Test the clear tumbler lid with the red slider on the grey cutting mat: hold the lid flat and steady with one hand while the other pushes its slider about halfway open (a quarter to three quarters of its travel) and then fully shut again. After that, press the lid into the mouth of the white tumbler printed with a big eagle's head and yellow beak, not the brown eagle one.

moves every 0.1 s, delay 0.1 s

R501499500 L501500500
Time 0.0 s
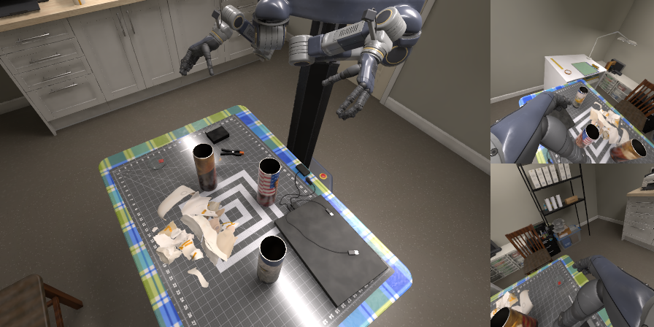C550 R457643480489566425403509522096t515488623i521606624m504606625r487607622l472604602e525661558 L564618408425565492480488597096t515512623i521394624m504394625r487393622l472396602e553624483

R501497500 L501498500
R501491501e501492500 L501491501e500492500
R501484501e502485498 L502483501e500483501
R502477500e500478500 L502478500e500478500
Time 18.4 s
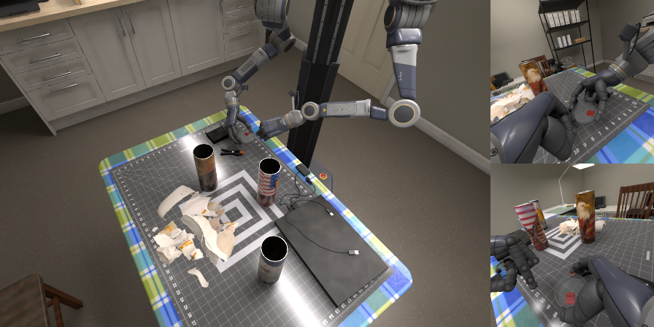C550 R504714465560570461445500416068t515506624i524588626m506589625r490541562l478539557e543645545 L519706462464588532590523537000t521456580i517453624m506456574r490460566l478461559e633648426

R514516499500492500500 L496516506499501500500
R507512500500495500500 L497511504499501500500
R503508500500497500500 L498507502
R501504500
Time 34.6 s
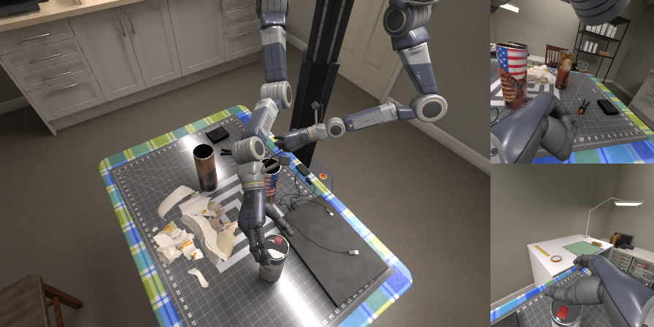C550 R520663323547577457459476412064t574548609i526627612m506629620r488555608l478542585e529642442 L535701450442562553574513566000t521456580i518454624m506456574r490460566l478461559e657648436

Rm499513490r497565484l485568490
Rt490513491i499500500m500506495r501517491l493530485
Rt499495505i495485512m499487509r501499500l497507494
Rt497480512i491455523m499441519r502466515l500485510
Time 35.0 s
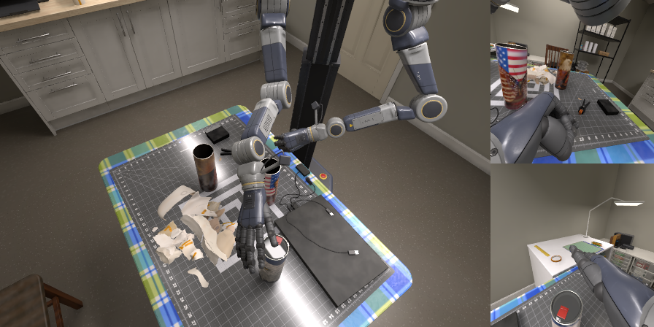C550 R520663323547577457459476412027t560601576i526637605m505649606r483636606l459618590e529642442 L535701450442562553574513566000t521456580i518454624m506456574r490460566l478461559e657648436

Rt484468513i492426521m500404493r505421501l510448512
Rt471459504i497428507m502414459r506413468l519425485
Rt470462494i500457498m504454451r505440451l516439463
Rt479475492r502479462l513473460
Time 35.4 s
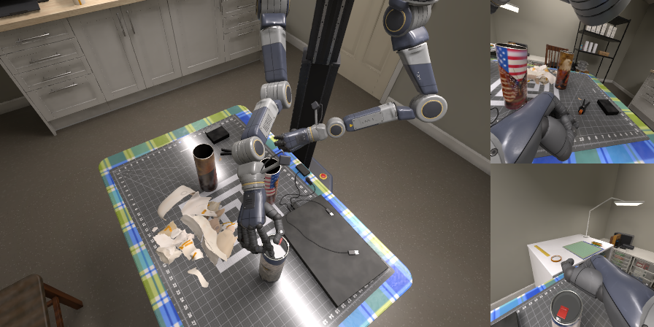C550 R520663323547577457459476412000t539565588i517557627m506548592r489548595l469550592e529642442 L535701450442562553574513566000t521456580i518454624m506456574r490460566l478461559e657648436

Rt488486494i500497499r501497486l505496479
Rt493496496m500499498r500499493l501500493
R500502501t496498498r500501495l500500497
R501508502t498498499i500498499
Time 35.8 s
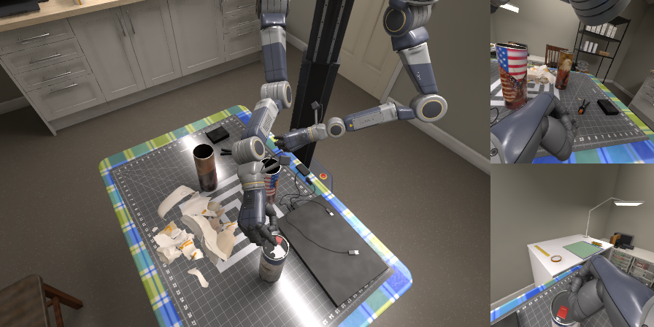C550 R520663323547577457459476412000t523546582i517549625m506544575r490540570l478538561e529642442 L535701450442562553574513566000t521456580i518454624m506456574r490460566l478461559e657648436

R502513503t498498499i500499500l500500499
R502514503
R501512503
R500509502
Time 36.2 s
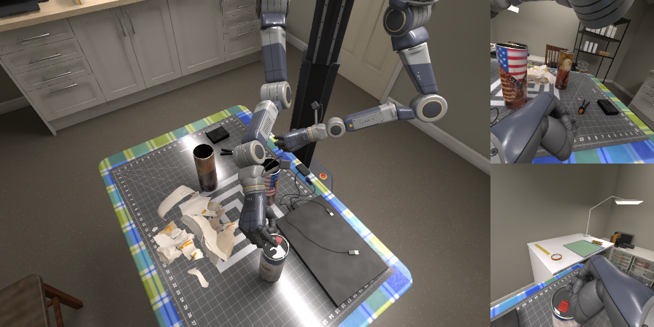C550 R521668323547577457459476412000t521544581i517548624m506543575r490541566l478538560e529643443 L535701450442562553574513566000t521456580i518454624m506456574r490460566l478461559e657648436

R500505502
R500502501
hold
hold
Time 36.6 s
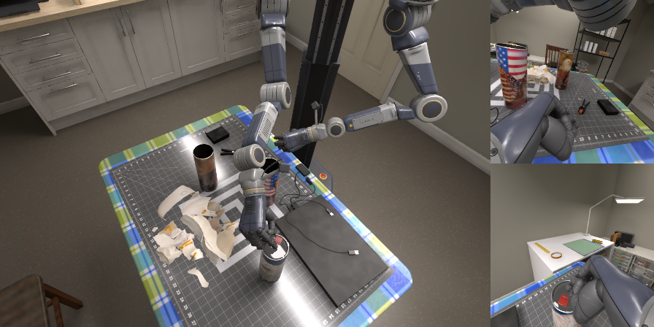C550 R521671323547577457459476412000t521544580i518547624m506543575r490541566l478538560e528643443 L535701450442562553574513566000t521456580i518454624m506456574r490460566l478461559e657648436

hold
R500501502
R500504502
R500506502
R500509502i499501500
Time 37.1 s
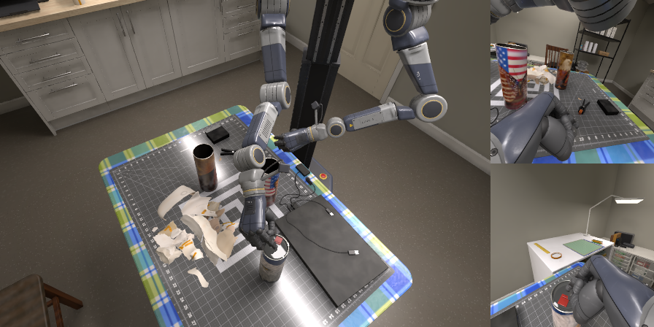C550 R521671323547576456459475412000t521544580i518547624m506543575r490541566l478538560e528643443 L535701450442562553574513566000t521456580i518454624m506456574r490460566l478461559e657648436

R500512502501500500500
R501515502
R501518502i499502501
R501519503i499503501
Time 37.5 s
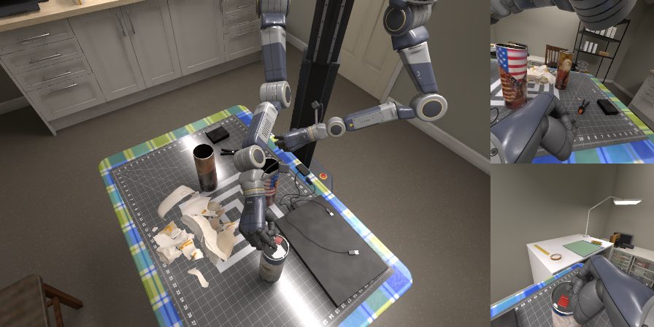C550 R521671323548575455458474413000t521544580i518546624m506543575r490541566l478538560e528643443 L535701451442562553574513566000t521456580i518454624m506456574r490460566l478461559e657648436

Ri499503501
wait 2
R500508501502499500500i499504501
R501514503503499501500
R502513503i499504502
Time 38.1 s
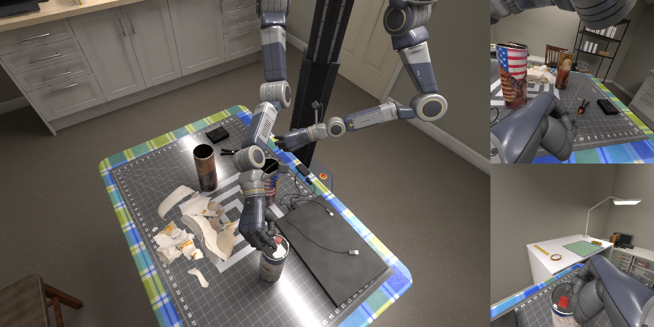C550 R521671322548575455458474413000t521544580i518545623m506543575r490541566l478538560e528643443 L535701450442562553574513566000t521456580i518454624m506456574r490460566l478461559e657648436

R502509505i498507503
R502505504i498507502
R501500503i499504501
R498487504501500500500
